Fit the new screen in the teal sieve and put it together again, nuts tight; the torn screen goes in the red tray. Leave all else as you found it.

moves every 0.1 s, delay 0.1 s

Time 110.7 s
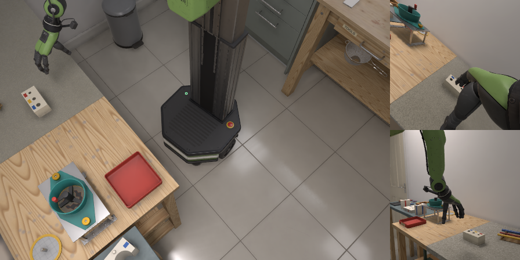C564 R364748448500600500436500423096t515488623i521606624m504606625r487607622e384636502

hold
Rm500498500
Ri498500500m500481499r500489501
Ri496500500m500456485r500458494
Ri495500500m502445462r502437467
Rm502459456r503450448
Ri498500500m502483469r502478458
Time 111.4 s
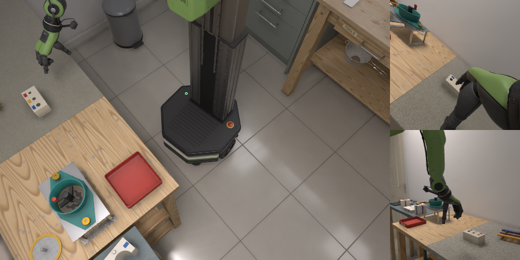C564 R364748448500600500436500423076t515488623i517605624m505552599r488550602e384636502

Rr501496479
Rm500499494r500499493
Rm500500496r500500495
hold
R499499501500500501500r500501498
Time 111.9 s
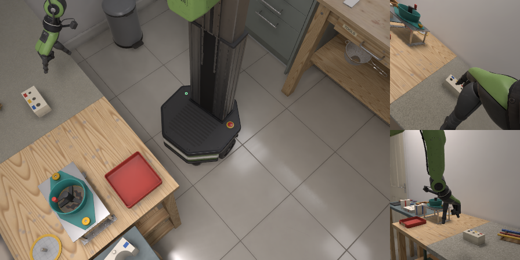C564 R364748448500600500436500423072t515488623i515605624m506544575r490540567e384636502

R496498502499500502500
R493496503499500503500
R490494505499500504500
R488493506498500506500
R485492508498500507500
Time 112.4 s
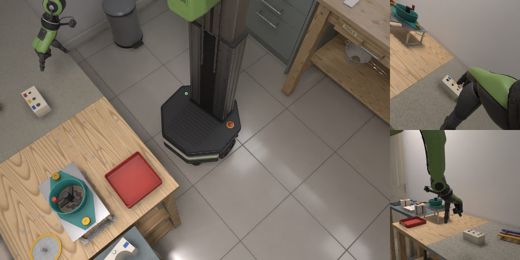C564 R360746449495600498436495423072t515488623i515605624m506544575r490540566e384637506

R483492510498500508500
R482491512498500509500
R481490514498501510500
R480490516499501511500
R479491518500502511500
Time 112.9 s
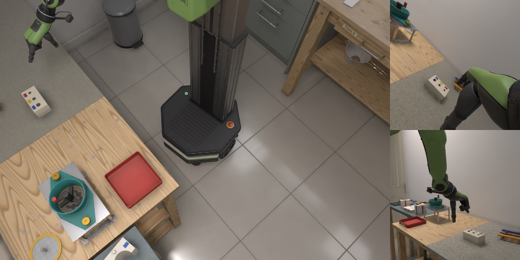C564 R350742455479598495437483424072t515488623i515605624m506544575r490540566e384640520

R479492520500503512500
R480493522501503512500
R482494524502504512500
R483496525502505512500
R485499525503505511500
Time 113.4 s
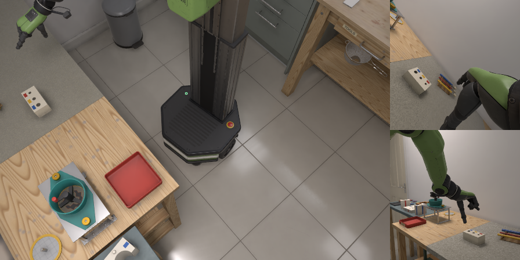C564 R339738467459591498438471427072t515488623i515606624m506544575r490540566e387651538

R487502525504505510500
R489504524505506509500
R491505522505507508500
R493506519505507507500
R495508514505507506500
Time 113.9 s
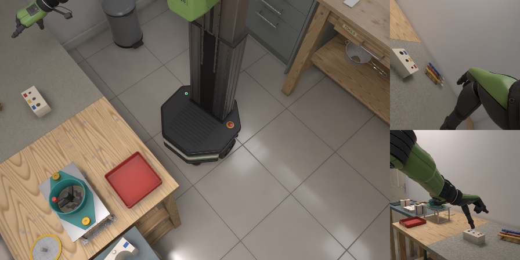C564 R332739480446583510435466432072t515488623i515606624m506544575r490540566e395671554

R496509510505507504500
R497509504504508502500
R496507498502509501500
R496506491500509499500
R496505486498510497500
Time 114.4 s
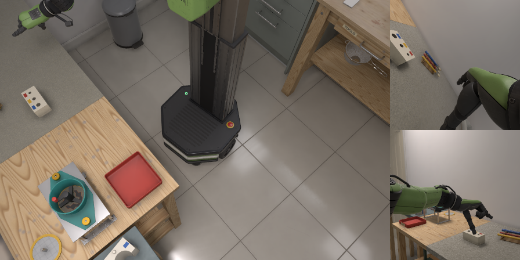C564 R330744483445580523427467440072t515488623i515606624m506544575r490540566e405700555

R497505481495511495500
R499503475493511493500
R501501470493510491500
R504499464492509490500
R506498460491507489500
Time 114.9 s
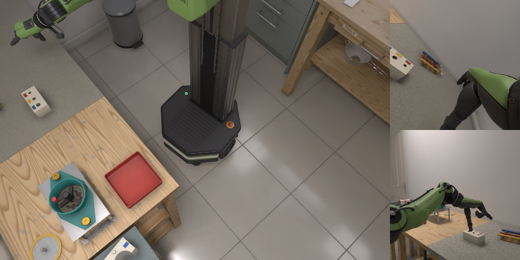C564 R330746470460589524414473458072t515488623i515606624m506544575r490540566e409724534

R509495457492505489500
R512492454492503489500
R514489453493501489500
R515486453493499490500
R516484454494498491500
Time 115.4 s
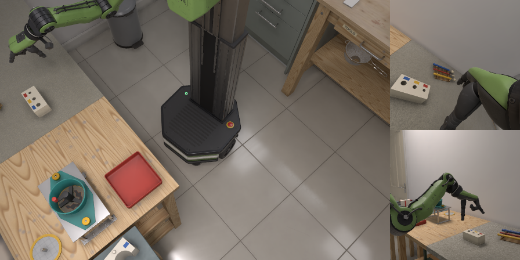C564 R337743447480597513407486466072t515488623i515606624m506544575r490540566e408731506

R517483457495497491500
R518482460495496492500
R517482463496496493500
R516483468496496494500
R514484473497496495500
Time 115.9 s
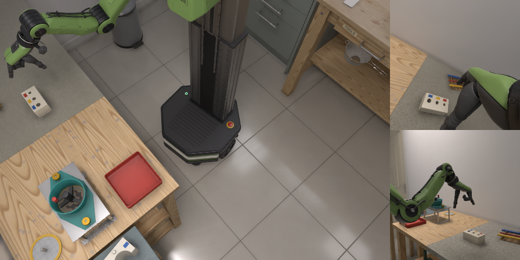C564 R346734425494600504408496462072t515488623i515606624m506544575r490540566e409728483

R513487478498497496500
R510489482498497497500
R508492487499498498500
R504495493499499499500
R502498497
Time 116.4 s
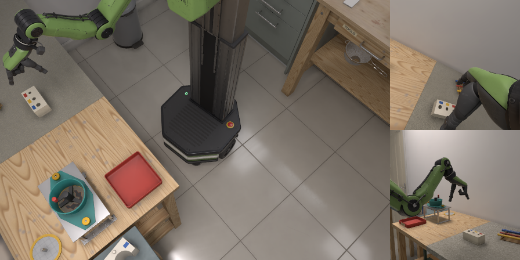C564 R351728416500600500410500457072t515488623i515606624m506544575r490540566e409725473

hold
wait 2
B501500503
B505500512
B512500526
B519501541
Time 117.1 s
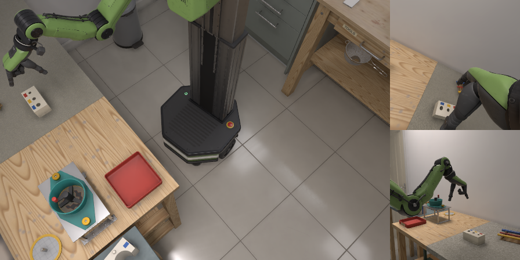C564 R352728413500600500410500456072t515488623i515606624m506544575r490540566e409724470

R499502496 B524501555
R500501496 B529502565
B532502571
B534502575
R501500499 B534502575
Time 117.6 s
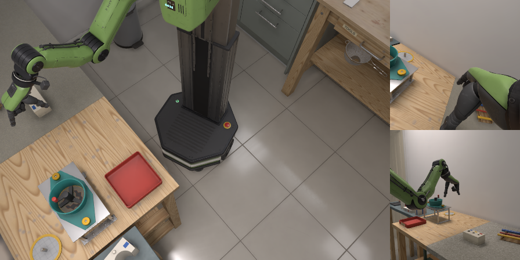C564 R363728373500600500421500439072t515488623i515606624m506544575r490540566e408724440

R501500499500500500500 B533502574
B531502569
B527502561
B522501549
R500499503 B516501535
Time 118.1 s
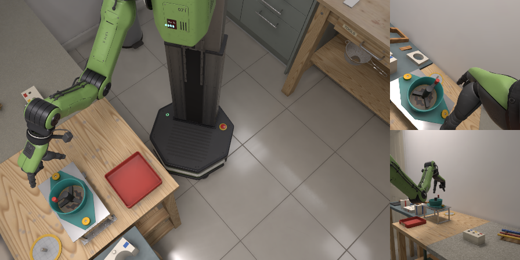C564 R389728325500600500439500421072t515488623i515606624m506544575r490540566e415724403

B510501520
R499499503500500500500
R499499502
hold
hold
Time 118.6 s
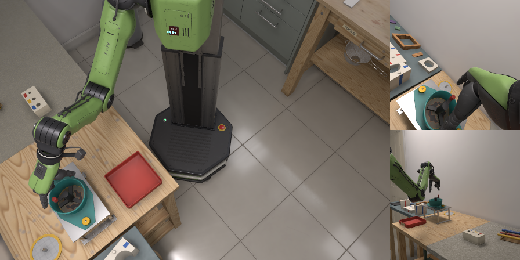C564 R397728314500600500445500417072t515488623i515606624m506544575r490540566e418724393

hold
R500501498497505498500t500502501i500498501
R499500499494510495500t500510502i500490502
R498500500492512494500t500512501i500488501
R499500499491511495500t500513501i500489500
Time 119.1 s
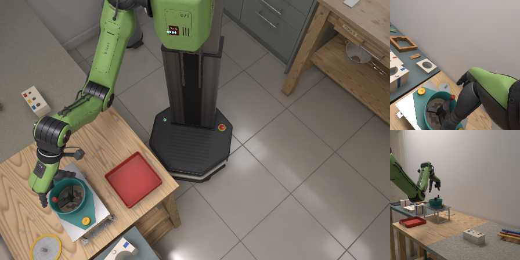C564 R397728314503600496439499421067t515490624i515601625m506544575r490540566e418725394

R499501498491510495500
R499501498491510495500
R498501497490510495500t500503498i500495500
R498501497491508495500t500501500i500493500m500500499
R499501498495505497500t501522499i502472497m500500497r500500498
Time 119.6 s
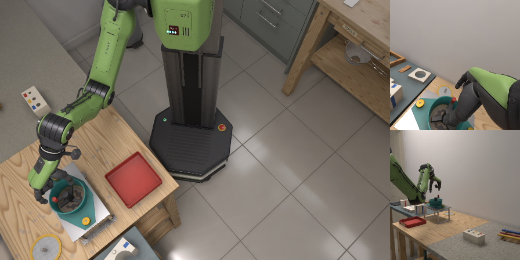C564 R397728312510597478425493434047t515504625i516589625m506544575r490540566e417728398

Rt500502500i500498500m500499500r500499500
Rt501522497i501483498m500500499r500500498
Rt499492500i498514501m500500501r500500501
Rt499492500m500500501
hold
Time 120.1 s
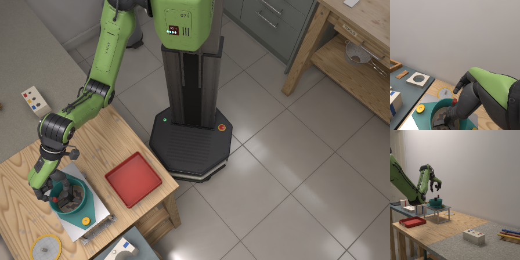C564 R397729312512596473422493438021t516521624i516571625m506544573r490540565e417729399

hold
Ri500501500
R500501500
R495510502501500501500
R491520503502500502500
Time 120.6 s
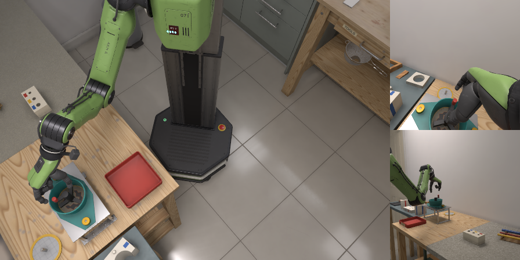C564 R396729312512596473422492438041t515508625i515585626m506543574r490540566e417729399

R492528502502499502500
R496529501501498501500
R500525501
R501517500500499500500
R500509500
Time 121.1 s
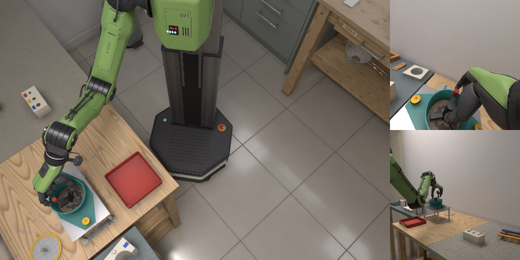C564 R394742313510597476423492436041t515508625i515585626m506543574r490540566e416733405

hold
hold
Rt500503500i500497500
Rt500504500i500496500
Ri500496500
Rt500503500i500495500
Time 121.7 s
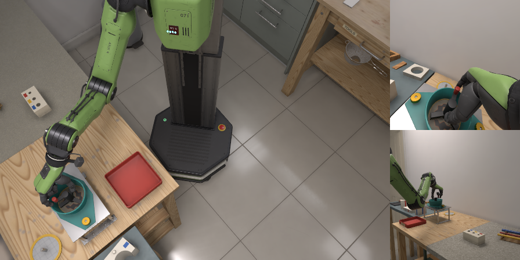C564 R394744313510597476423492436038t515510625i515583626m506543574r490540566e417733406

Rt500503500i500495500
Rt500503500i500495500
Rt500503500i500494500
Rt500504500i500494500
Rt500504500i500499500
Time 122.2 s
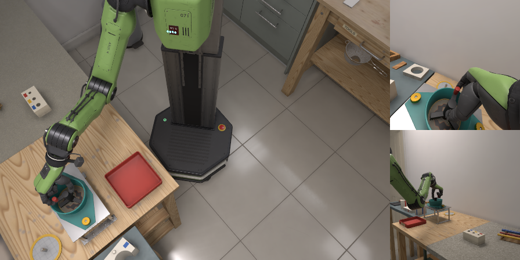C564 R394744313510597476423492436030t515514625i515576626m506543574r490540566e417733406

Rt501500500i500498500
Rt501507499i501490498m500500499r500500499
Rt501515497i502482496m500500497r500500497
Rt502521496i503478495
Rt501520496m500500497r500500497
Rt501521496i502479495m500500497r500500497
Rm500500497
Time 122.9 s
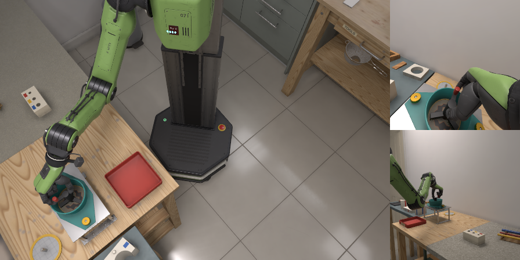C564 R394744313510597476423492436026t515517624i516573625m506543571r490540563e417733406

Rm500500497r500500497
R501498500
R501492500t502521496m500500497r500501497
R500485500
R500479500500501500500m500500497r500501498
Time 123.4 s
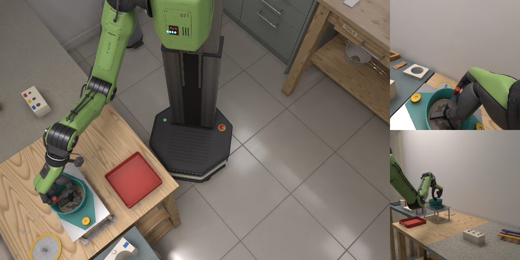C564 R394743313510597476423492436026t515517624i514573625m506543567r490541559e417733405

R500475500
R500466500500501500500
R499457502500502500500m500501499r500501499
R494456512500505500500
R488465524500509500500
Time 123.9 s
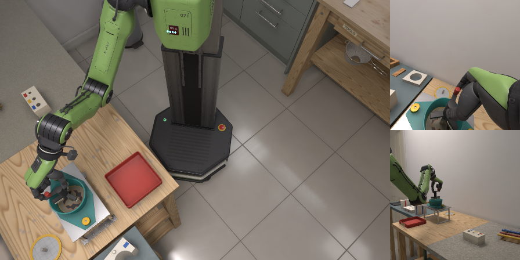C564 R393727313510596476422492438026t515517624i514573625m506544564r490542557e415728399

R481482536500513500500
R477499543501516500500
R476512544501518500500
R477518542500518500500
R479520540500518500500
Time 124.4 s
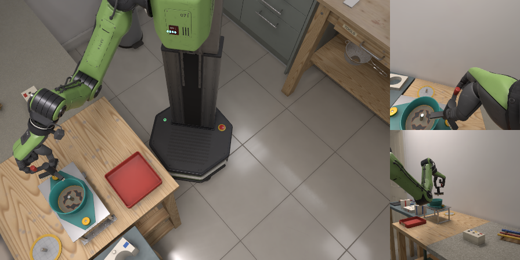C564 R384720331503596474410492458027t515517624i514573625m506544563r490542556e404727407

R480520539501518500500
R480519537501518500500
R481521534501517500500
R485530529501513500500t500521496m500501499r500501500
R488541523501508500500
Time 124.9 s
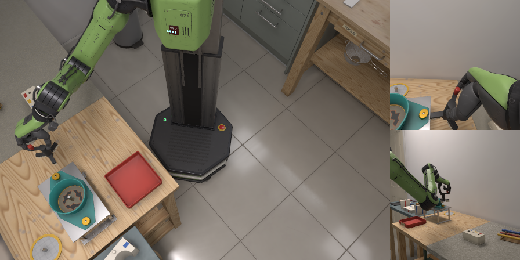C564 R373731350495596474401492489027t515517624i514573625m506544563r490542556e394729426

R493548513500500500500
R497552505500494500500
R500553501500489500500
R501552500500487500500
R501546499500488500500
